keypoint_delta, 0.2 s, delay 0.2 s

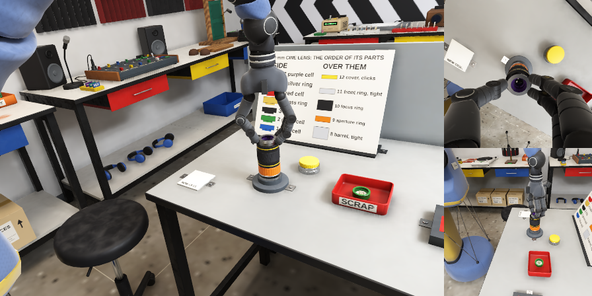R 77 323 731, 0 100 0, 100 0 -9, 39, tips 0 -31 176, 15 30 178, -15 30 177. Camera 468, -5 43 90, 99 12 0

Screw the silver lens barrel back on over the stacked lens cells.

R500500501521499514480499486t500522493i500484495m500485496
